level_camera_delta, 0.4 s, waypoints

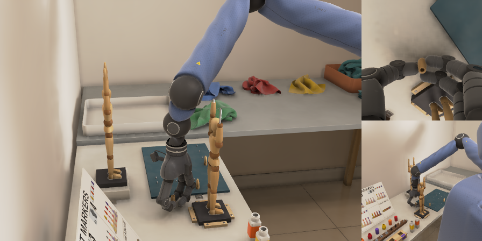R -5 698 1010, -1 100 -1, 56 1 83, 4, tips 0 -15 158, 15 15 160, -15 8 159. Camera 709, 1 39 92, 100 -2 0

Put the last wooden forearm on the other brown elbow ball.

R501353500501500500497t500502499i500496499m500500500
